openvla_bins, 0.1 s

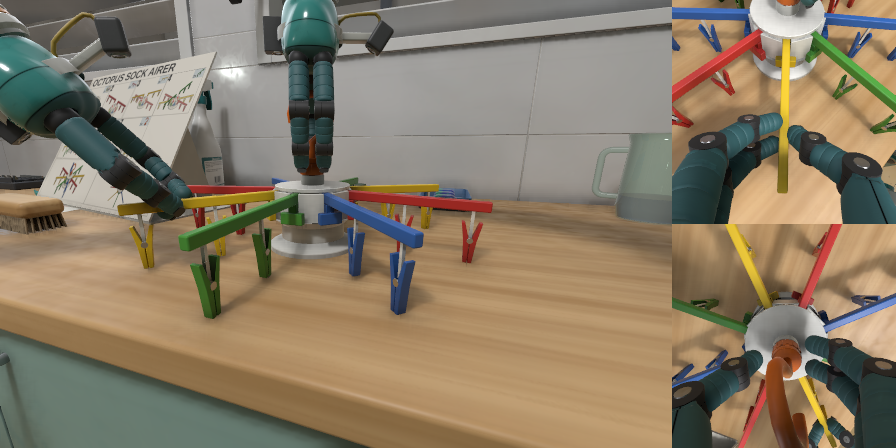R -26 -76 339, 0 97 25, 8 24 -97, 36, tips 0 -27 145, 12 26 147, -12 26 147. L -158 -24 287, 60 66 45, 41 23 -88, 2, tips 0 10 145, 12 -9 146, -12 -9 147. Base. Head 0 14. Camera 1003, 0 -97 -25

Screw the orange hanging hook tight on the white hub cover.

128 128 128 128 128 128 69 128 130 128 128 126 128 128 126 128 128 128 128 128 128 128 0 128 128 128 128 128 128 128 128 128 128 128 128 128 128
